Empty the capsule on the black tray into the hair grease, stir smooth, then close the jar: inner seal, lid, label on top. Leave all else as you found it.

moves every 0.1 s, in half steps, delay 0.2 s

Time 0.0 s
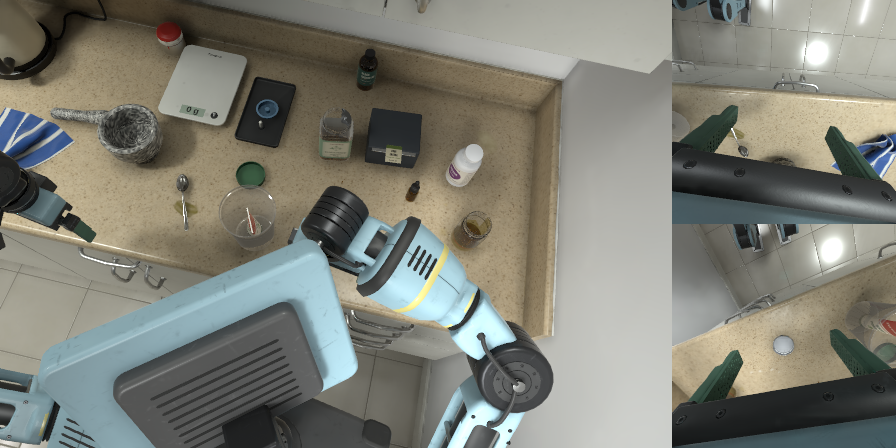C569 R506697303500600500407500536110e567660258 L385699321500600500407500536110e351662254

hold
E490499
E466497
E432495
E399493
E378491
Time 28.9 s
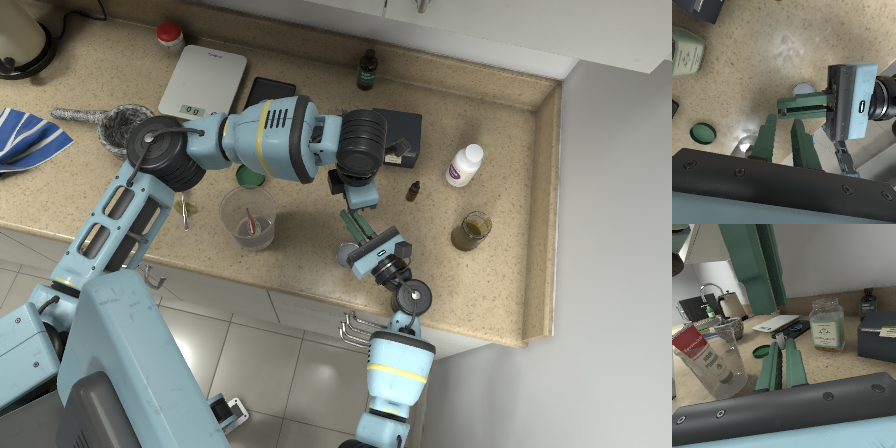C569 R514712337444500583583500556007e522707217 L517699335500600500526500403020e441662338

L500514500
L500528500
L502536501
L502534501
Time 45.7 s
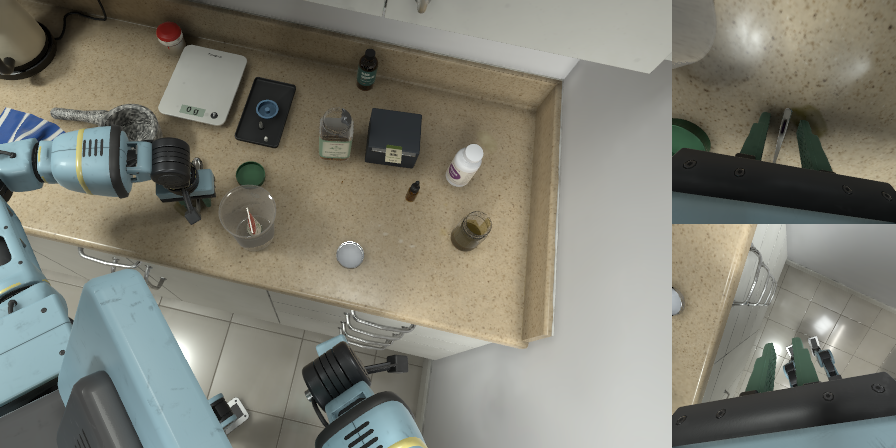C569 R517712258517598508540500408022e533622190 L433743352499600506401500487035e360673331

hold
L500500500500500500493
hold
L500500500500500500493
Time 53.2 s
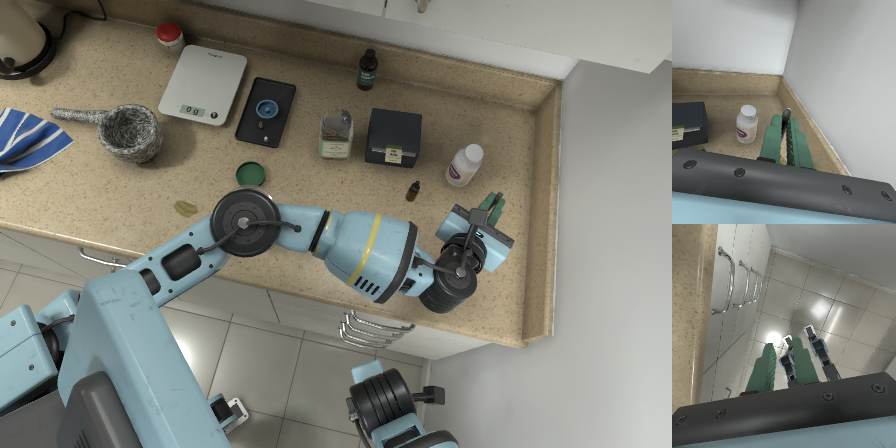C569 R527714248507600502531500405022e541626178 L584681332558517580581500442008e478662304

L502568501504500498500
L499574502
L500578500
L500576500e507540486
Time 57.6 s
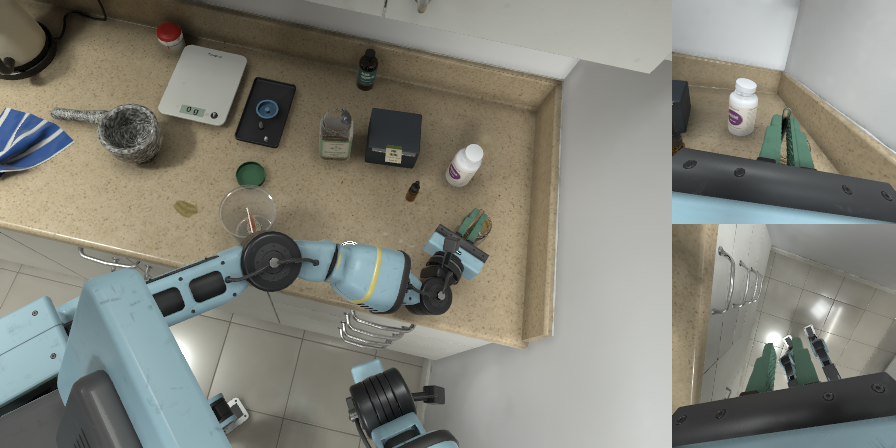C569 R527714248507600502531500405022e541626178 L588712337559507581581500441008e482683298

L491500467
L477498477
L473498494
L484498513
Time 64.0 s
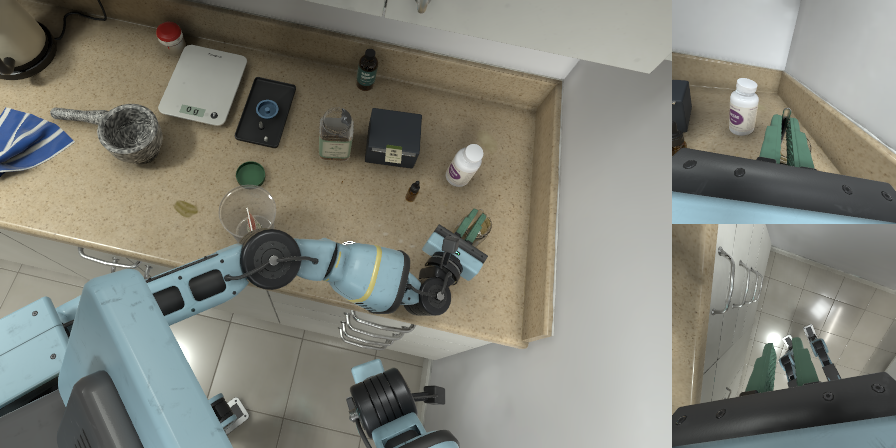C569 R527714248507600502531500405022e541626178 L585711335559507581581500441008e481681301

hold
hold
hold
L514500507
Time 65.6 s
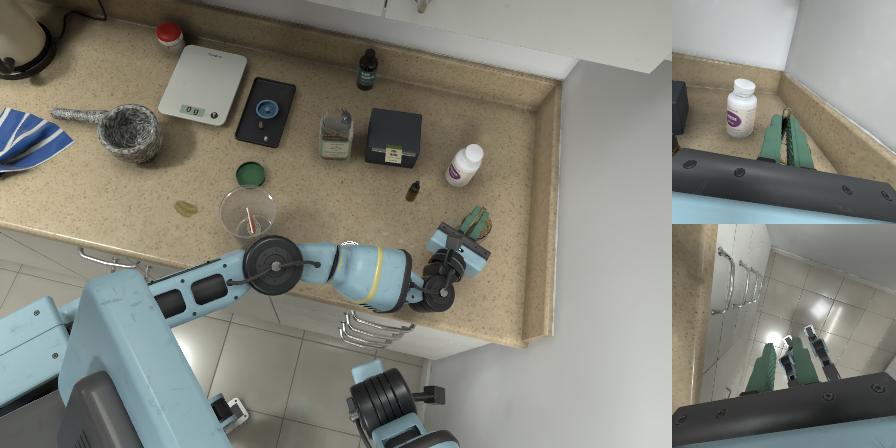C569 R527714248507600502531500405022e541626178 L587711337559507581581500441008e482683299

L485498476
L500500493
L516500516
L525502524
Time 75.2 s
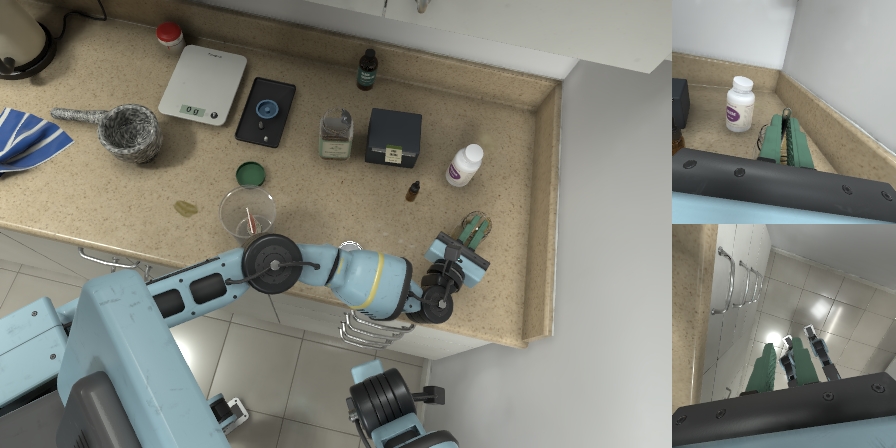C569 R527714248507600502531500405022e541626178 L588712332559507581581500441008e483682297

L490502522
L476498501
L472498481e486474536
L484500470e497482512
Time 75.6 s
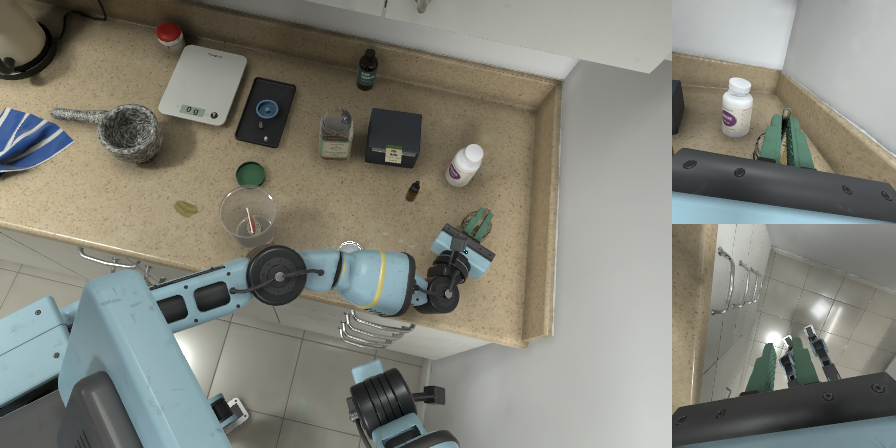C569 R527714248507600502531500405022e541626178 L587712337559507581581500441008e482682299

L502500472
L519500489
L528502509
L521500526
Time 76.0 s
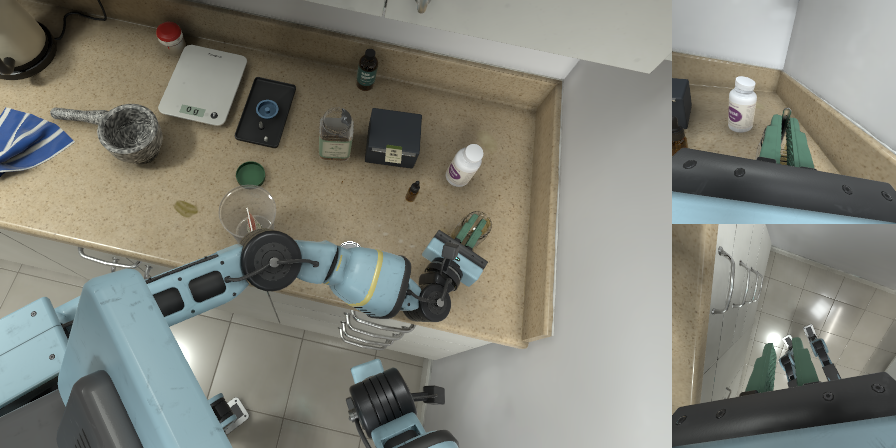C569 R527714248507600503531500405022e541626178 L585711331559507581581500441008e482681298

L509498530
L489500519
L474500502
L473498482
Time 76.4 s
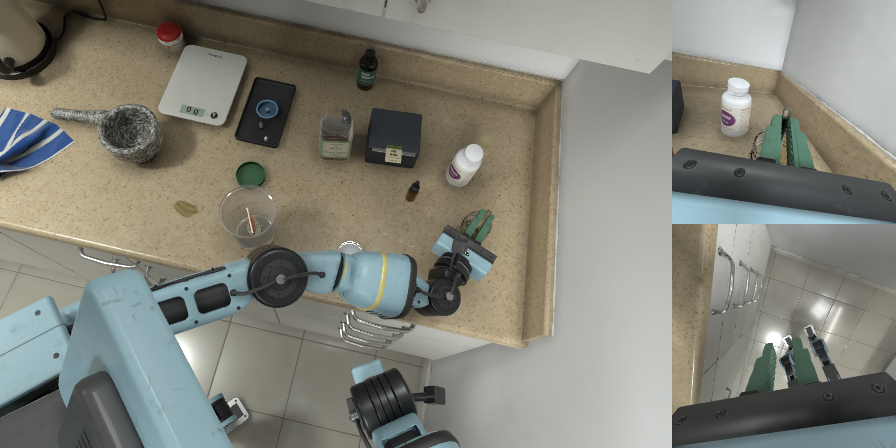C569 R527714248507600502531500405022e541626178 L589711336559507581581500441008e483683297

L482500469
L502500472
L519500489
L528502509
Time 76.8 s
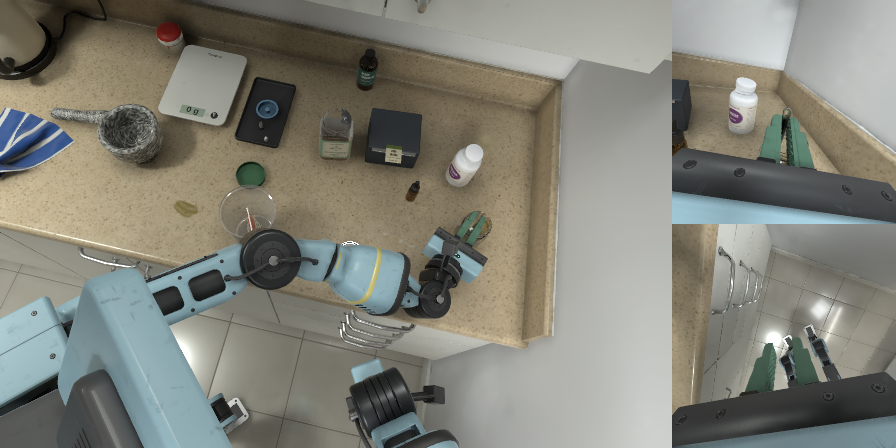C569 R527714248507600503531500405022e541626178 L584712332559507581581500441008e481680300

L524502525
L507500529
L488500521
L477498502
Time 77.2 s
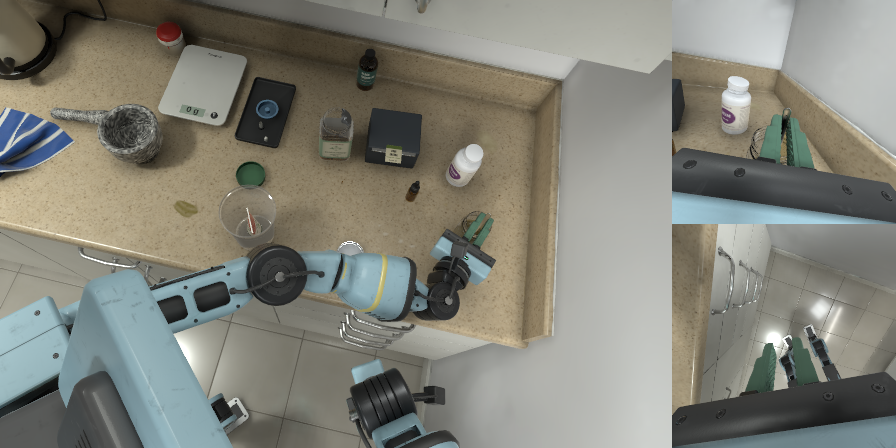C569 R527714248507600502531500405022e541626178 L589712335558507581581500441008e483684295

L472498484
L484500470
L500498471
L519500486
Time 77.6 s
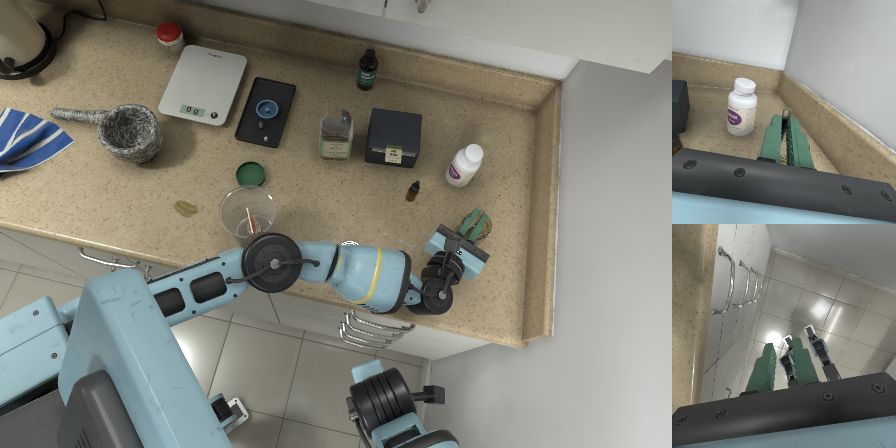C569 R527714248507600502531500405022e541626178 L584712334559507581581500441008e481681301

L528502509
L521500526
L508500532
L490500522
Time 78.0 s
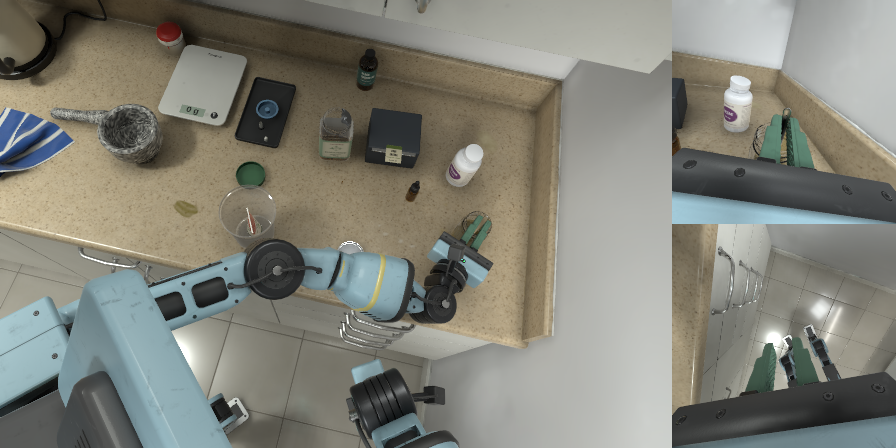C569 R527714248507600502531500405022e541626178 L588712333559507581581500441008e483684295

L476500503e487478534
L473498482
L482500469
L502500472
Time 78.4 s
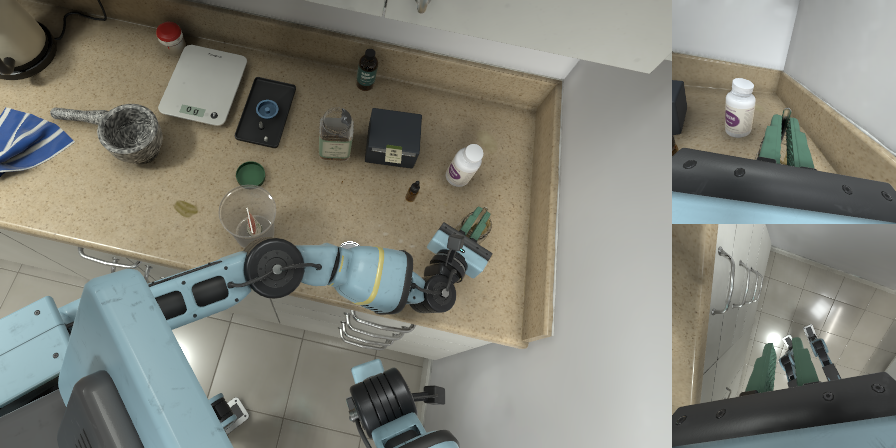C569 R527714248507600502531500405022e541626178 L585711335559507581581500441008e481680301

L521500487
L528502509
L524502525
L506498530
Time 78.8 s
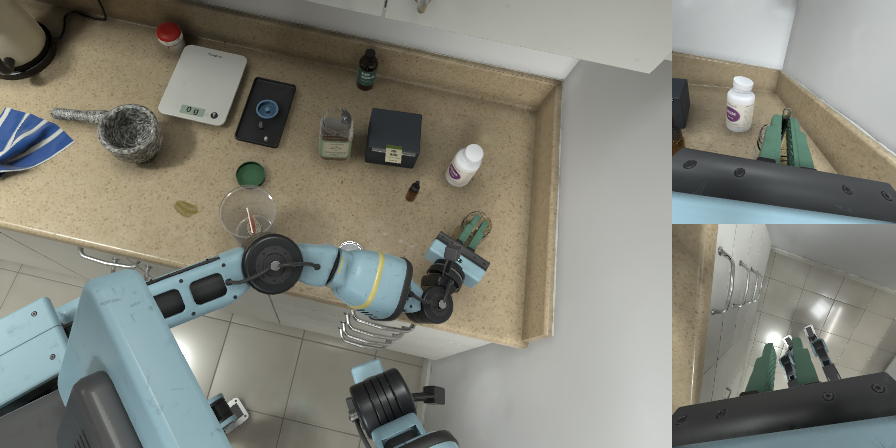C569 R527714248507600502531500405022e541626178 L588712332559507581581500441008e483682296

L488500521
L477498502
L473500482
L484500470
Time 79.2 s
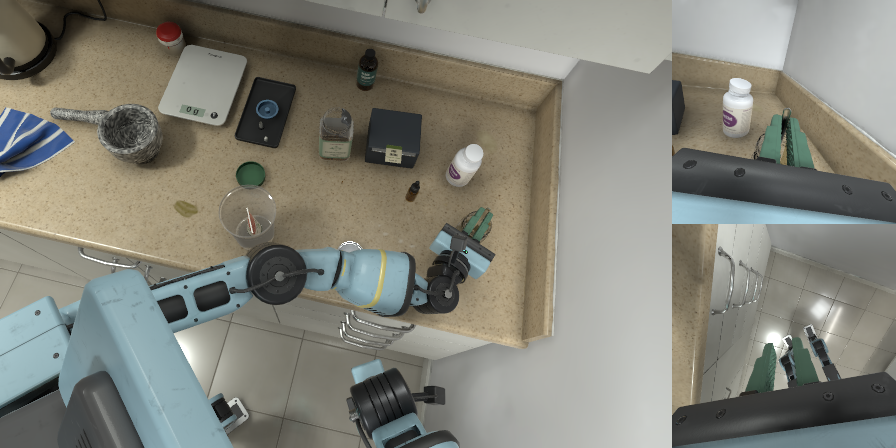C569 R527714248507600502531500405022e541626178 L587712336559507581581500441008e482682299

L500498471
L518500488
L527502506
L521502509
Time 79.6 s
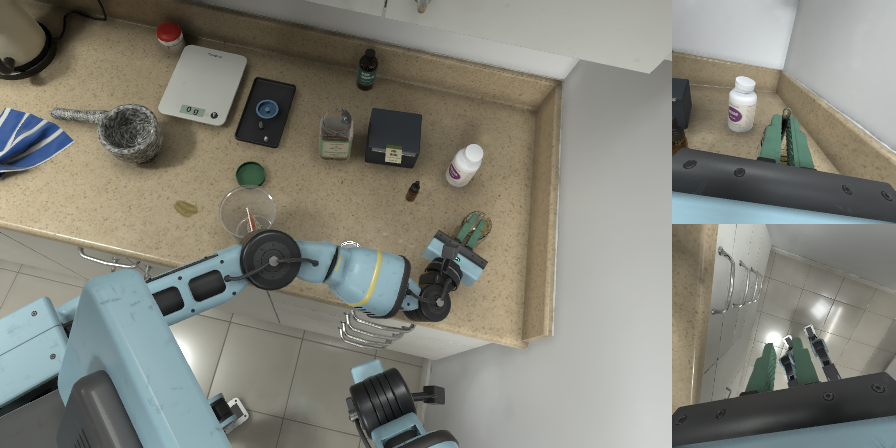C569 R527714248507600503531500405022e541626178 L585711331559507581581500441008e482681299

hold
hold
hold
hold
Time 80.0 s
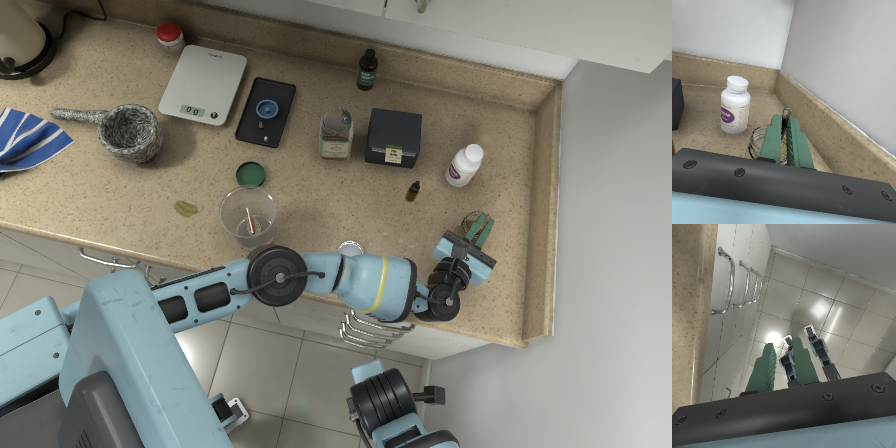C569 R527714248507600502531500405022e541626178 L589712332559507581581500441008e483683295

hold
hold
hold
hold
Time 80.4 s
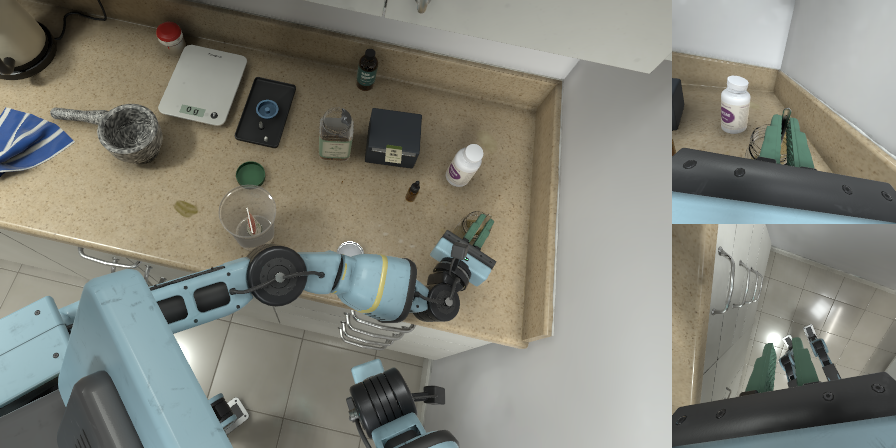C569 R527714248507600502531500405022e541626178 L589712332559507581581500441008e483683295

hold
hold
hold
hold
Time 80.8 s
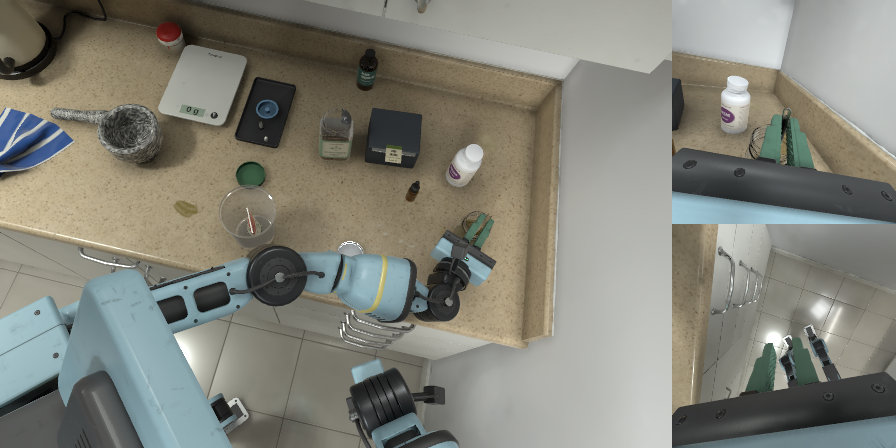C569 R527714248507600502531500405022e541626178 L589712332559507581581500441008e483683295

hold
hold
hold
hold
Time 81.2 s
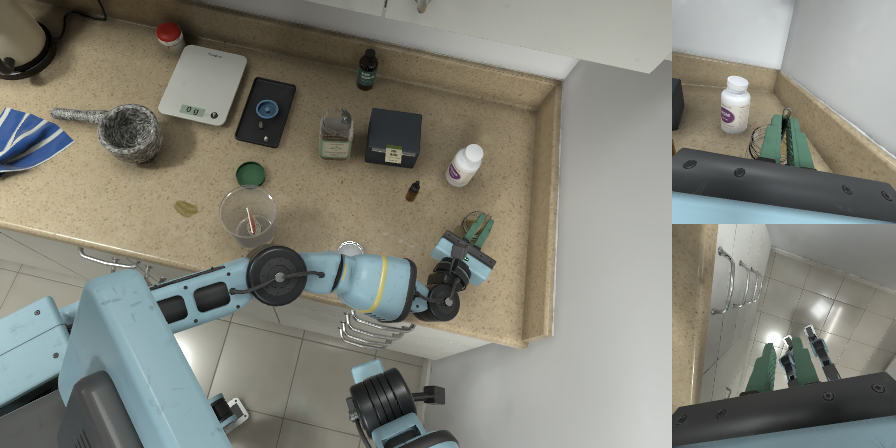C569 R527714248507600502531500405022e541626178 L589712332559507581581500441008e483683295

hold
hold
hold
hold
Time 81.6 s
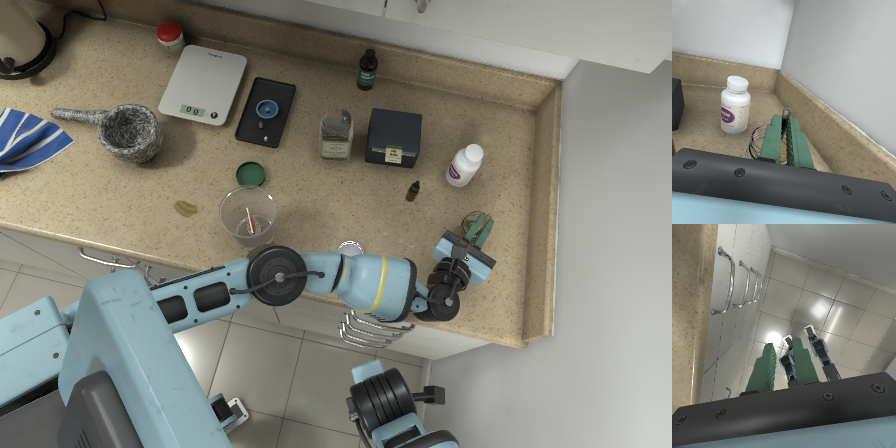C569 R527714248507600502531500405022e541626178 L589712332559507581581500441008e483683295

hold
hold
hold
hold
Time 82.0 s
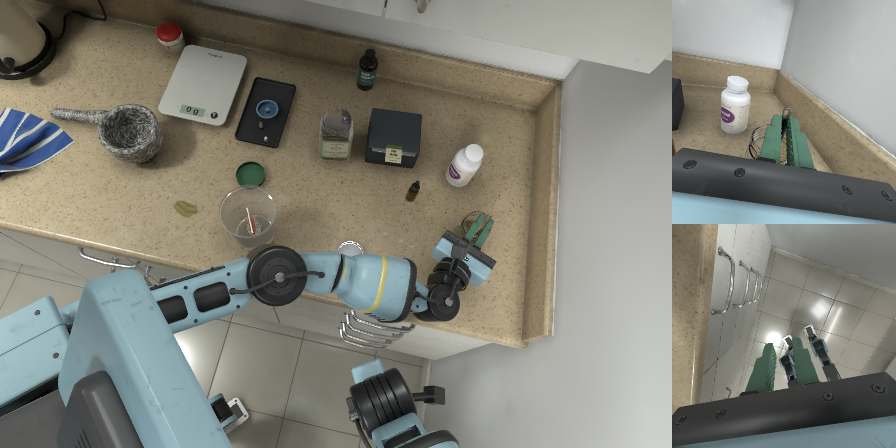C569 R527714248507600502531500405022e541626178 L589712332559507581581500441008e483683295

hold
hold
hold
hold
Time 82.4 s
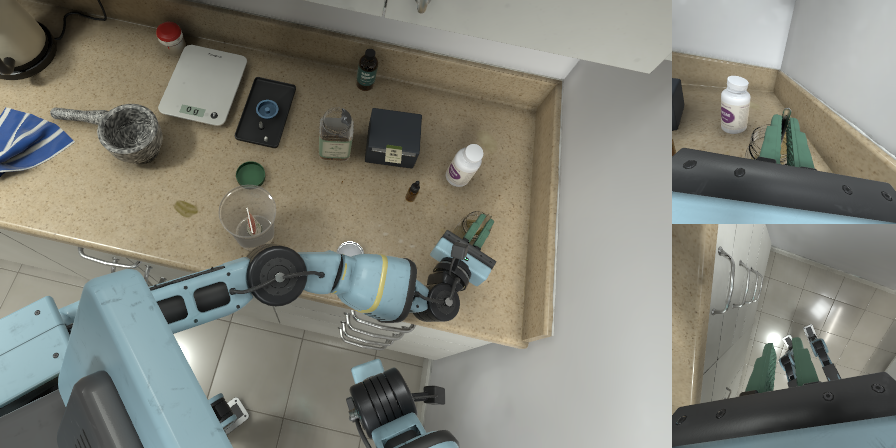C569 R527714248507600502531500405022e541626178 L589712332559507581581500441008e483683295

hold
hold
hold
hold
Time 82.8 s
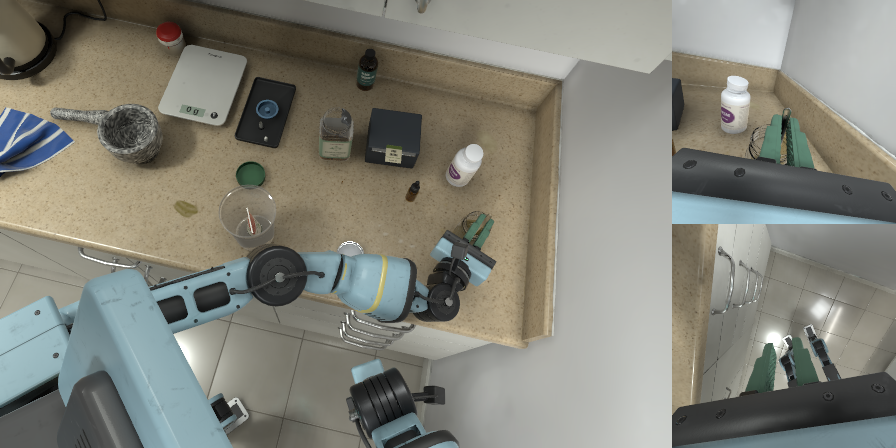C569 R527714248507600502531500405022e541626178 L589712332559507581581500441008e483683295

hold
hold
hold
hold
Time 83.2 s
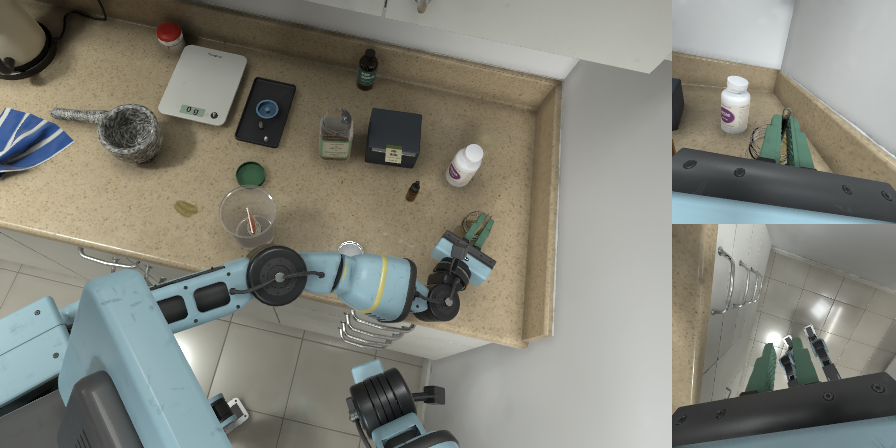C569 R527714248507600502531500405022e541626178 L589712332559507581581500441008e483683295

hold
hold
hold
hold
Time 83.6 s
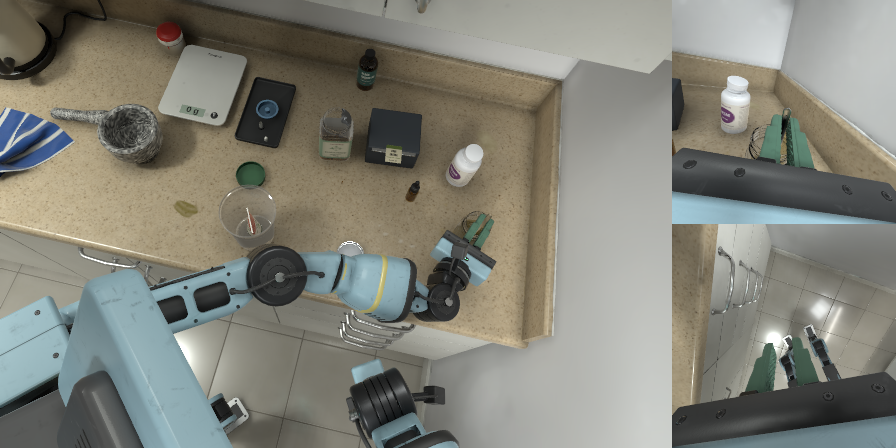C569 R527714248507600502531500405022e541626178 L589712332559507581581500441008e483683295

hold
hold
hold
hold
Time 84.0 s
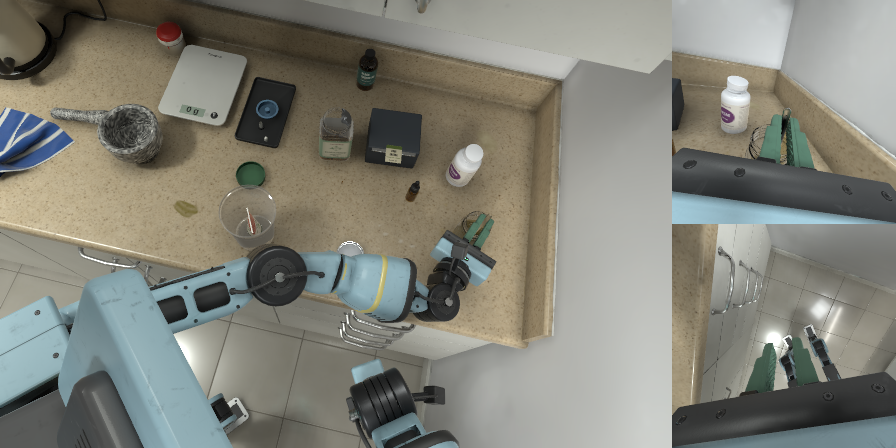C569 R527714248507600502531500405022e541626178 L589712332559507581581500441008e483683295

hold
hold
hold
hold
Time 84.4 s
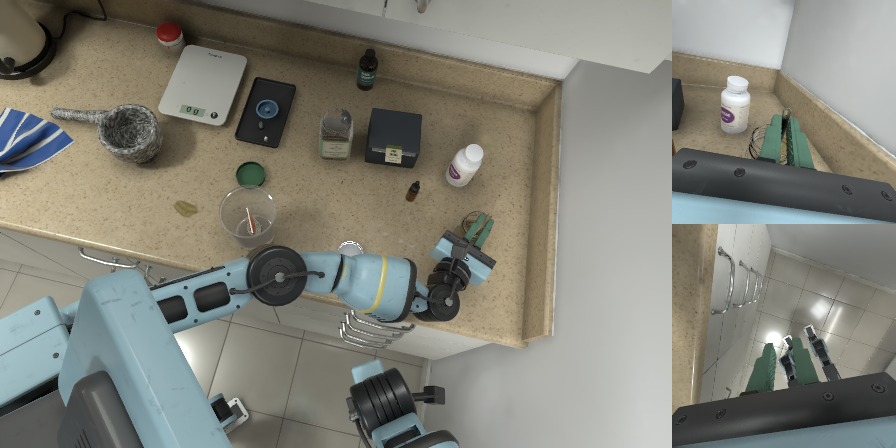C569 R527714248507600502531500405022e541626178 L589712332559507581581500441008e483683295

hold
hold
hold
hold
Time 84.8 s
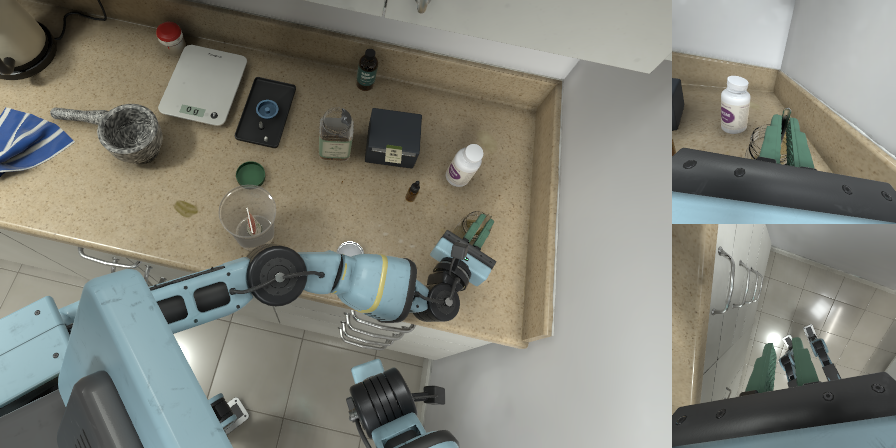C569 R527714248507600502531500405022e541626178 L589712332559507581581500441008e483683295

hold
hold
hold
hold
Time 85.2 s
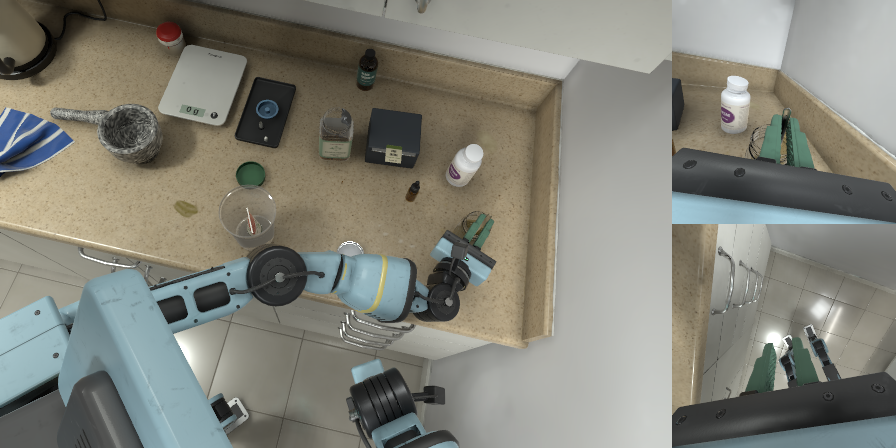C569 R527714248507600502531500405022e541626178 L589712332559507581581500441008e483683295

hold
hold
hold
hold
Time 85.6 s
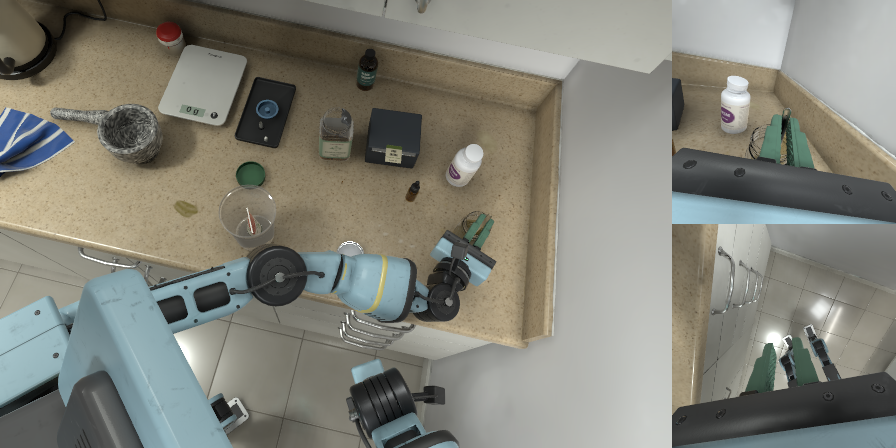C569 R527714248507600502531500405022e541626178 L589712332559507581581500441008e483683295

hold
hold
hold
hold
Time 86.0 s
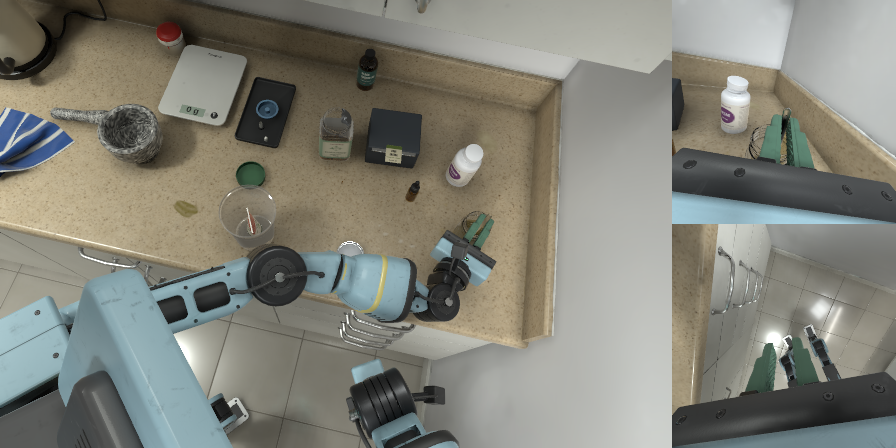C569 R527714248507600502531500405022e541626178 L589712332559507581581500441008e483683295

hold
hold
hold
hold
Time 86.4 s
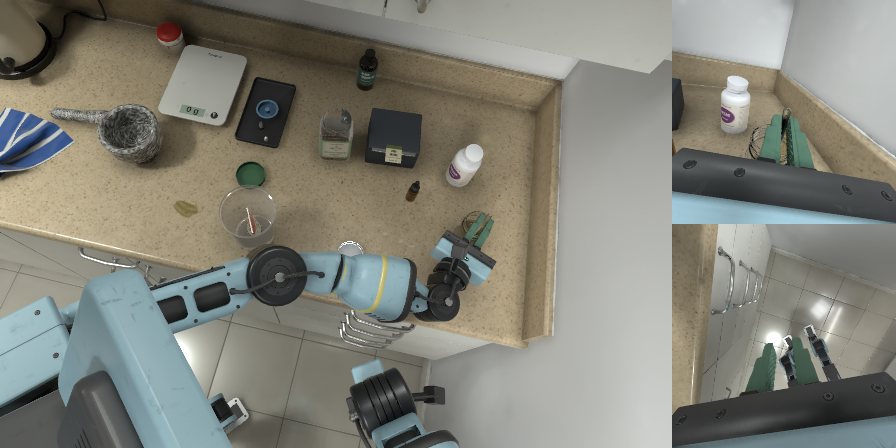C569 R527714248507600502531500405022e541626178 L589712332559507581581500441008e483683295

hold
hold
hold
hold
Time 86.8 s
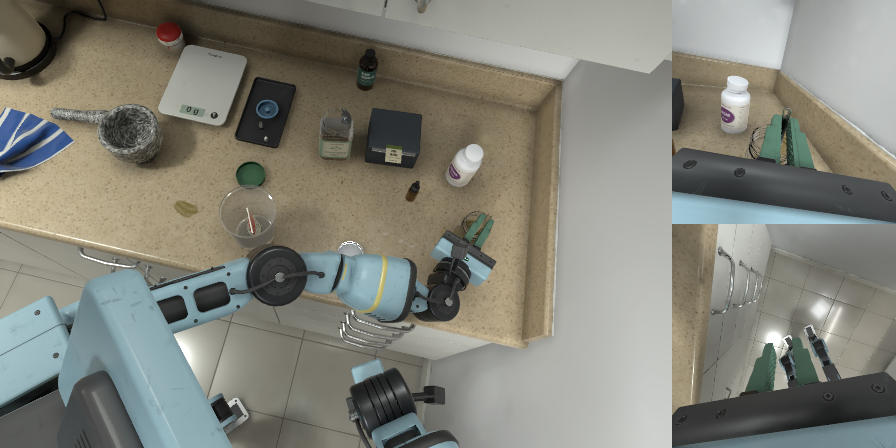C569 R527714248507600502531500405022e541626178 L589712332559507581581500441008e483683295

hold
hold
hold
hold
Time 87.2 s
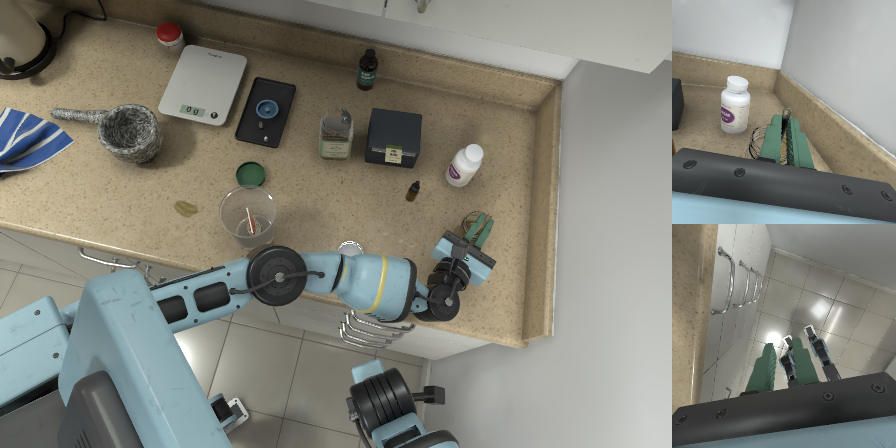C569 R527714248507600502531500405022e541626178 L589712332559507581581500441008e483683295

hold
hold
L495492504
L493480507
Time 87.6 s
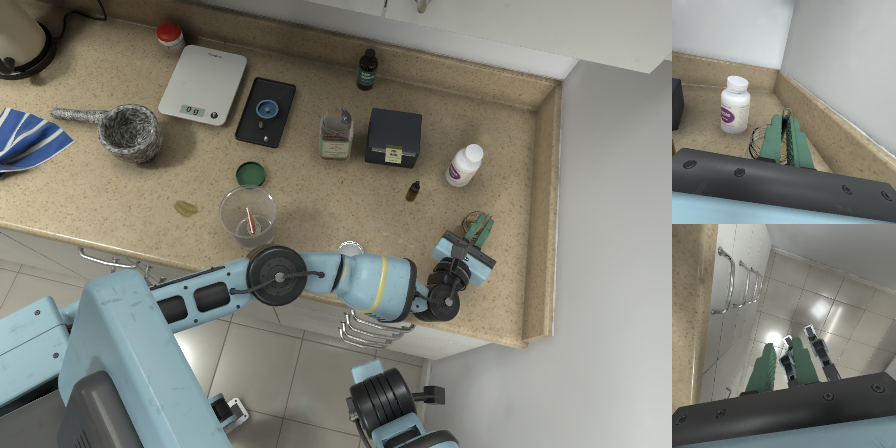C569 R527714248507600502531500405022e541626178 L589712332559507581581500441008e483683295

L492460509
L494444506e490456522
L495426504e491444521
L497412501
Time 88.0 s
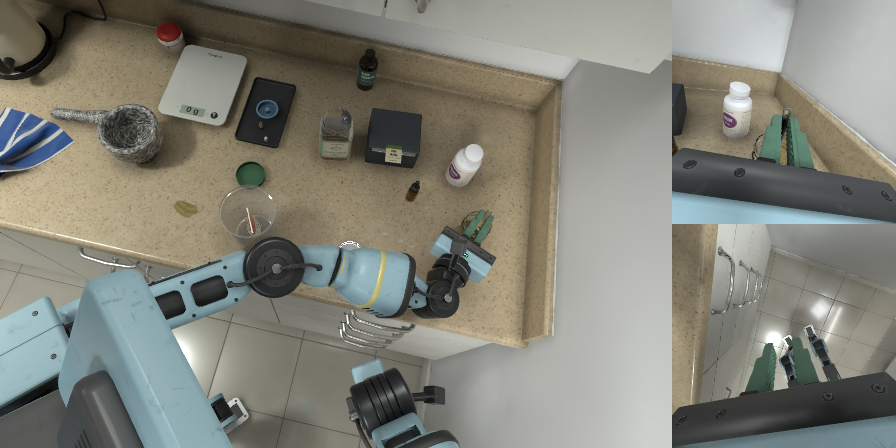C569 R527714248507600502531500405022e541626178 L587704334559507581581500441008e482677300

L500408500
L501410498
L501428498
L500450500
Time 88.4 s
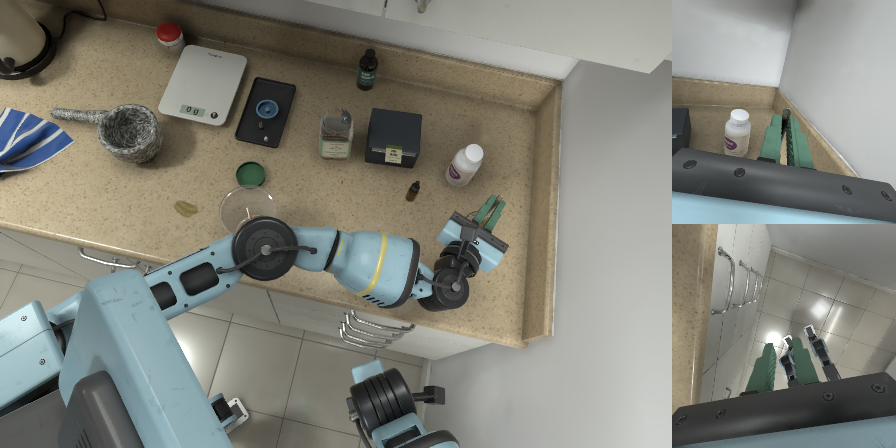C569 R527714248507600503531500405022e541626178 L587685334558507581581500441008e480666303

L500476500
L500492500
hold
hold
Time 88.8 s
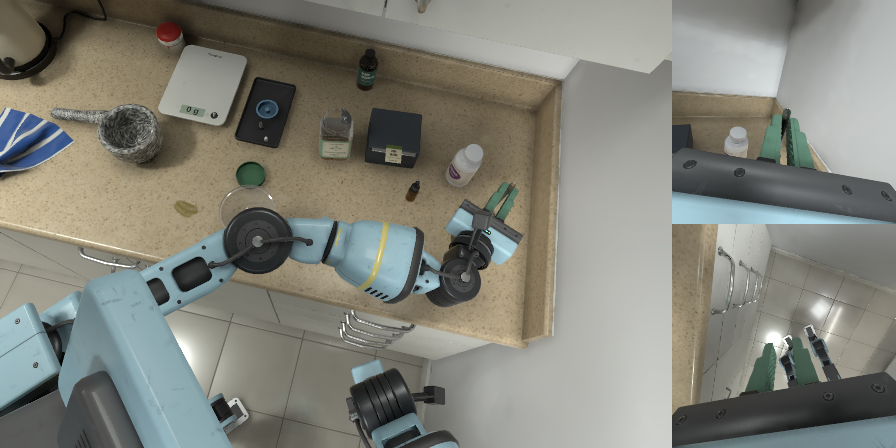C569 R527714248507600502531500405022e541626178 L587678334558507581581500441008e479662303

hold
hold
hold
L482506512490500493500
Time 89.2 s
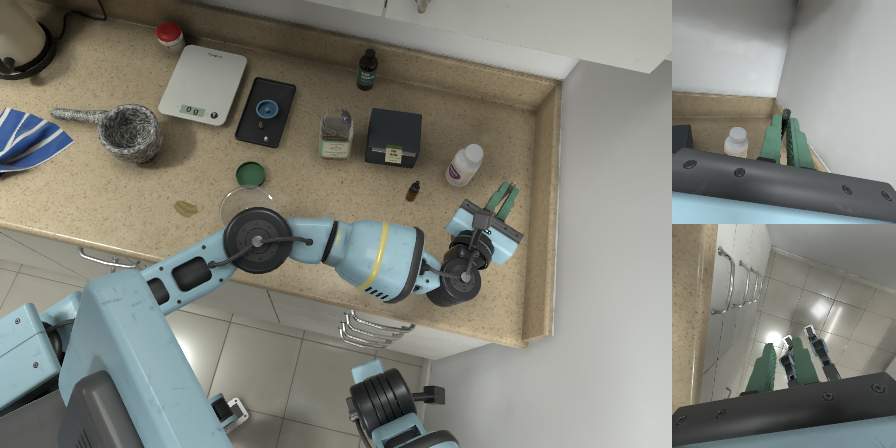C569 R527714248507600502531500405022e541626178 L587678334558507581581500441008e479662303

L462512528476498486500
L440516544462494477500e449488569
L426524550454494472500e431492582
L419526554451494470500
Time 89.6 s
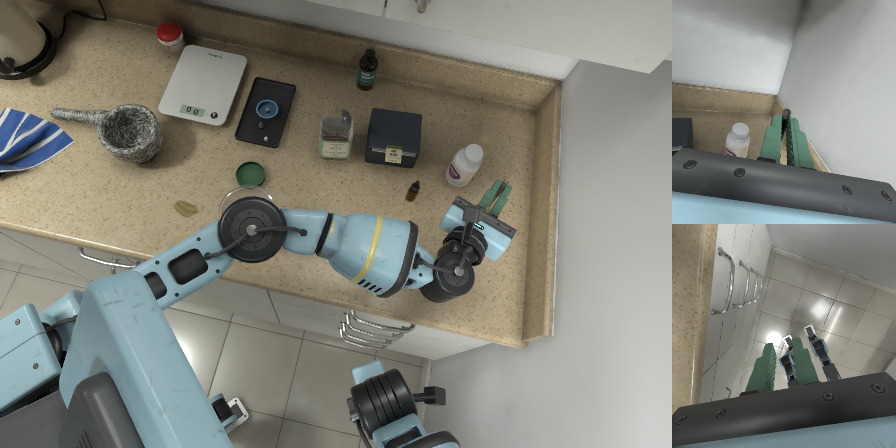C569 R527714248507600503531500405022e541626178 L582680338558513580581487443008e473661312

L419526554449492471500
L420524552449492471500
L419522550449490471500
L416516543449486471500
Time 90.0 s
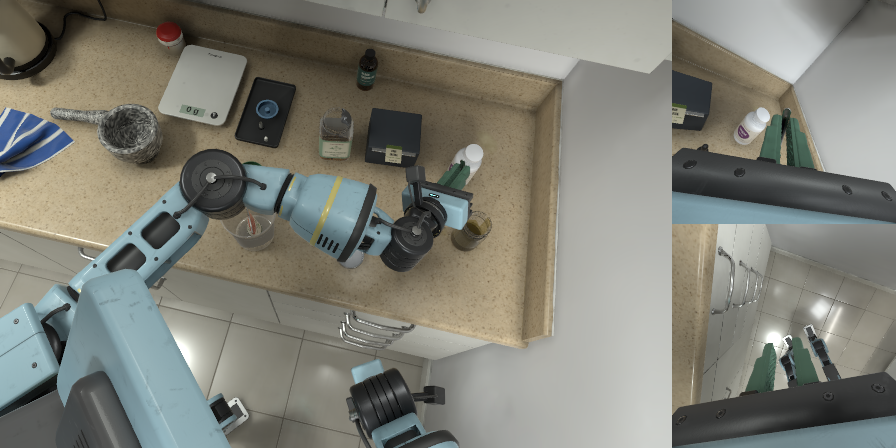C569 R527714248507600503531500405022e541626178 L564685349559529576577452459008e455663330

L415510535448484473500e412508545
L415502527449482476500
L414498522449478478500
L413498519451476480500
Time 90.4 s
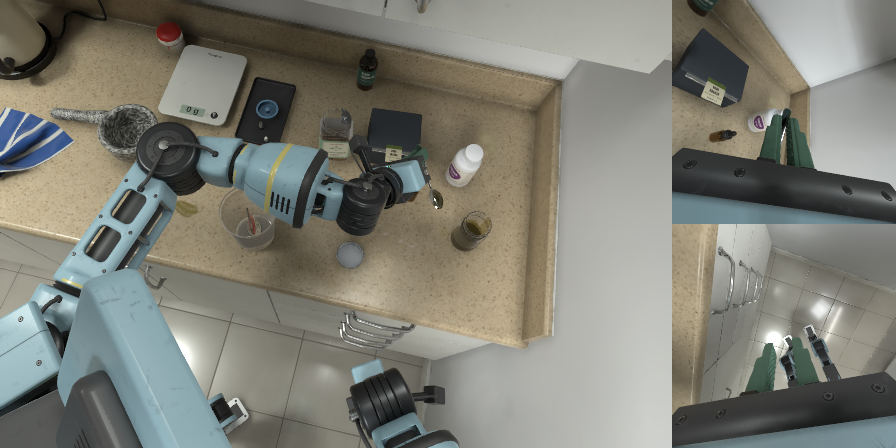C569 R527714248507600503531500405022e541626178 L546688358559544568567426490008e436665340

L414496517451476480500
L414496517448476480500
L412494516450474481500
L411490511451472484500
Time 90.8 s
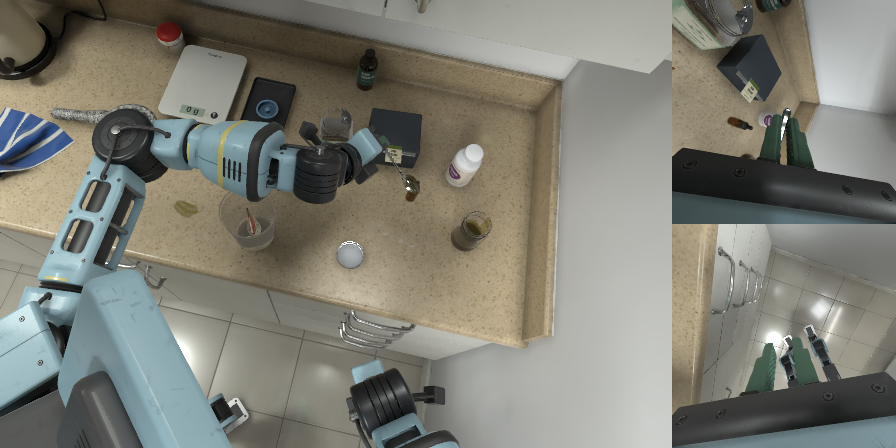C569 R527714248507600503531500405022e541626178 L527688362556558558552420530008e419667345

L412488506452468485500e430492501
L412486506453466488500
L411484503453466491500
L410484502452464492500
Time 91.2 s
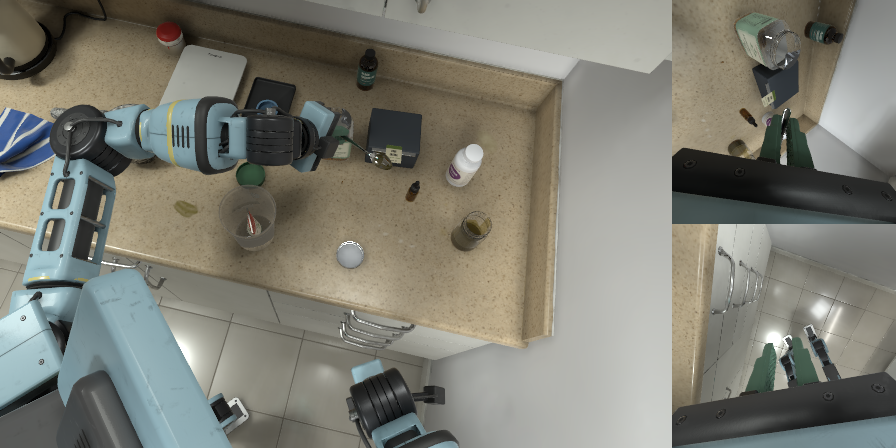C569 R527714248507600503531500405022e541626178 L508685365553571547531432567008e403667345

L410482502452464492500
L411482501455464492500
L411484501455464492500
L411492496456460497500
